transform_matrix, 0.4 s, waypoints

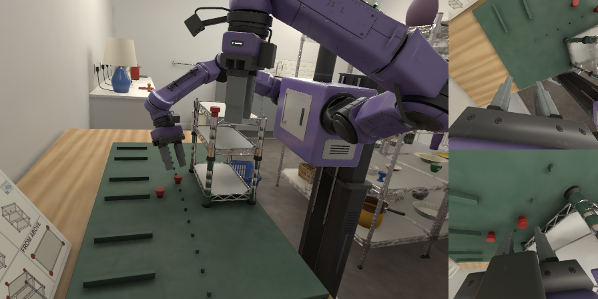R 528 41 70, -29 41 -87, -81 -58 0, 42. L 440 419 322, 0 0 -100, -52 -86 0, 42. Base. Camera 557 860 407, -21 -93 -32, -98 19 10
right matrix: 0.504 -0.814 -0.288 0.528 -0.706 -0.580 0.407 0.041 -0.498 -0.002 -0.867 0.070; gripper: 0.042
left matrix: 0.855 -0.518 0.003 0.440 -0.518 -0.855 -0.001 0.419 0.004 -0.001 -1.000 0.322; gripper: 0.042
base: 0.000 0.000 0.000

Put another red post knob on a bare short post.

right matrix: 0.504 -0.815 -0.287 0.520 -0.706 -0.580 0.407 0.051 -0.498 -0.002 -0.867 0.032
left matrix: 0.855 -0.518 0.003 0.440 -0.518 -0.855 -0.001 0.419 0.003 -0.001 -1.000 0.322
